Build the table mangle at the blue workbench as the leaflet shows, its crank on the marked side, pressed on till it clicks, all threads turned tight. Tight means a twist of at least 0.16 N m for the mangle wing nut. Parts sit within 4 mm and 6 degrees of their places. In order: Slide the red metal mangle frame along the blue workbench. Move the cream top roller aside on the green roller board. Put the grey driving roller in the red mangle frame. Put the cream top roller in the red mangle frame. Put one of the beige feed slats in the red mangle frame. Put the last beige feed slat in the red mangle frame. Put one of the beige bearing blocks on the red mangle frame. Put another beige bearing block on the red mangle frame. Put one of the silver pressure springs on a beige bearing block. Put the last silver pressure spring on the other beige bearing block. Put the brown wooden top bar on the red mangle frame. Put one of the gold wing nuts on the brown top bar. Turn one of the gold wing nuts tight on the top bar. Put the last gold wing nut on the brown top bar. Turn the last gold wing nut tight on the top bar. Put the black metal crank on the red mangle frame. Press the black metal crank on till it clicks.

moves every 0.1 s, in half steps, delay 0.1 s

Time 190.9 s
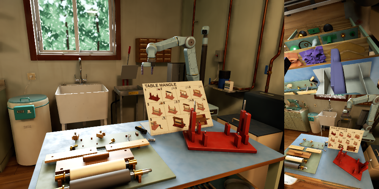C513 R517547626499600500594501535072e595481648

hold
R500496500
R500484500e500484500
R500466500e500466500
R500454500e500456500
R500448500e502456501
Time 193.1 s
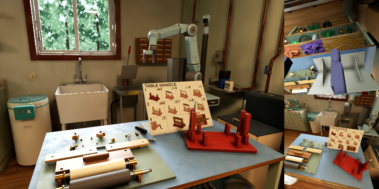C513 R521523622499600500593501538065e597457649

R574498411500482500500
R579498406500480500500
R580500404501480498500
R579500406501482498500
R580500404500482500500
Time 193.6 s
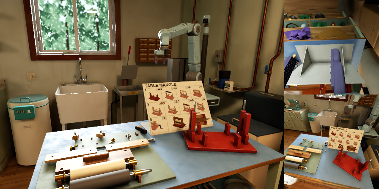C513 R542523599499600501585500553062e604456649

R580500404500480500500
R579500406500480500500
R580500404498480499500
R583500403499482497500
R581500407501482498500
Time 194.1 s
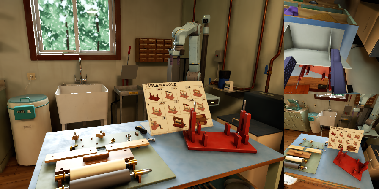C513 R564523573499600500574501568062e605457642

R583502409500480500500
R586502413500480500500
R590500414500482500500
R592500414498482499500
R596500420498480499500
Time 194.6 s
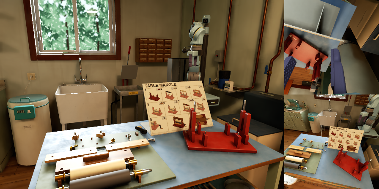C513 R588523549499600501561500579062e606461627

R600500426500480500500
R605500431500482500500
R607502438501482498500
R612502449500480500500
R615500458498480499500
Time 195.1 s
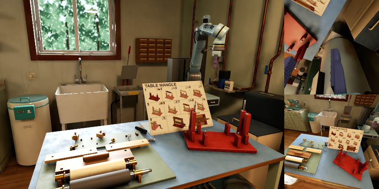C513 R616523529500600501545500589062e611467610

R621500471498480499500
R621500485500482500500
R625500499500482500500
R626500514501480498500
R621500523500480500500
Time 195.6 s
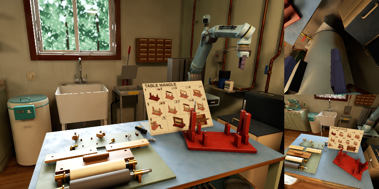C513 R649523523499600500529500596062e624473601

R618500524500482500500
R617500522500482500500
R609500521500482500500
R585500518499486497500
R557502513501492498500
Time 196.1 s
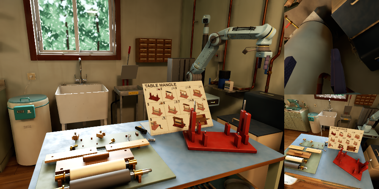C513 R681523530499600500511500599062e638478599

R525500506500496500500
R508500501
hold
hold
hold
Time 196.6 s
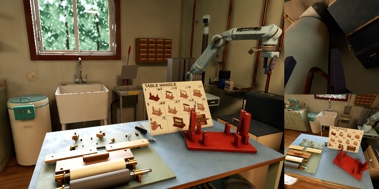C513 R688523532500600500507500600062e642479598

B500495500
B500487500
B500477500
B500468500
B500461500
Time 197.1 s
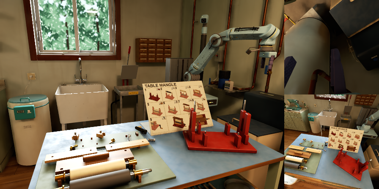C513 R682523530500600500507500600062e637479597

B500453500
B500447500
B500441500
B501438499
B501434499
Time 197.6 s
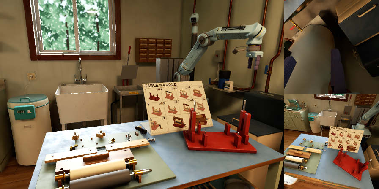C513 R656523520500600500507500600062e613479588

B500433500
B500434500
B500436500
B500438500
R500500500 B500441500
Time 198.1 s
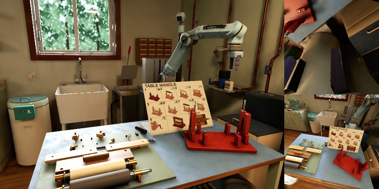C513 R622523507500600500507500600062e579479575

B501446500
B501452500
B500459500
B500467500
B500476500
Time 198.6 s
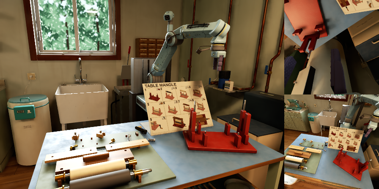C513 R597523498500600500507500600062e552479565

B500485499
hold
hold
hold
hold
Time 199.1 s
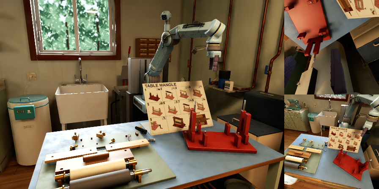C513 R592523496500600500507500600062e546479562

hold
hold
hold
R508524496
R516550490
R525576483
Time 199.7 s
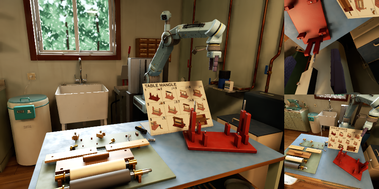C513 R592525495500600500507500600062e546480562

R530592480
R534604480
R534608480
R533610477
R533608477
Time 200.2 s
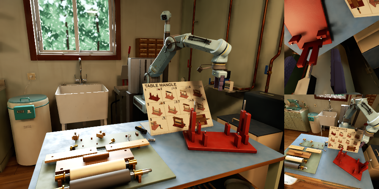C513 R601550490500600500507500600062e551489554

R535608478
R536602480
R533594482
R528580484
R521560488
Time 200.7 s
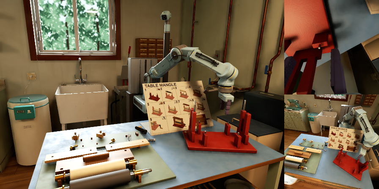C513 R610579485500600500507500600062e560506545

R516546490
R508524494
hold
hold
hold
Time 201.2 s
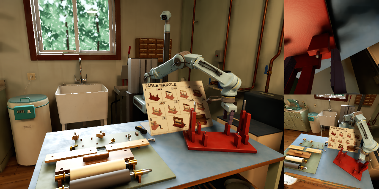C513 R614589483500600500507500600062e563513542

R505522497500500500494
R510544495
R510556495
R505548497
R501536496
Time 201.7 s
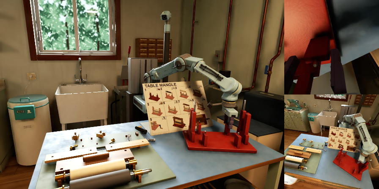C513 R615596482500600500507500600056e565519540

R500524494
R499512496
hold
hold
R500500500500500500460
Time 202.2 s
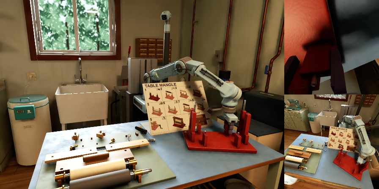C513 R615602481500600500507500600056e566522539

R500500500500500500460
R500500500500500500460
R500500500500500500460
R500500500500500500460
hold
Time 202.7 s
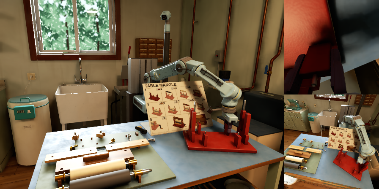C513 R615602481500600499507501600040e566522539

hold
hold
R494496500
R485494499
R479490499
R473488499
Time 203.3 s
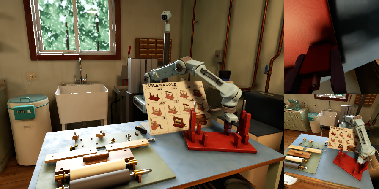C513 R615602481500600499507501600040e566522539

R468486500
R465484499
R463486498502502501500
R458486501502500501500
R456488500502498501500
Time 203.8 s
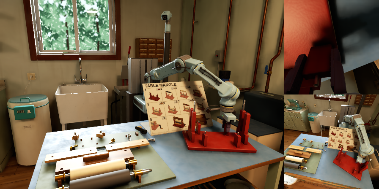C513 R613601481501600499505501600040e563519539

R458490501502498501500
R457490503502500501500
R464494507503500499500
R487498506501496498500
R497502503502498501500
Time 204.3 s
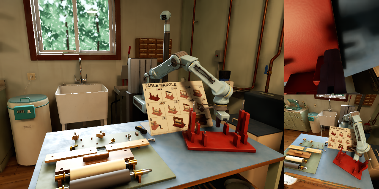C513 R604600482500600500501500600000e557514539

hold
hold
hold
R500500500500500500536
hold
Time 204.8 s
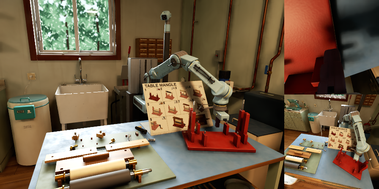C513 R604600482500600500500500600000e557513539

hold
hold
hold
hold
hold
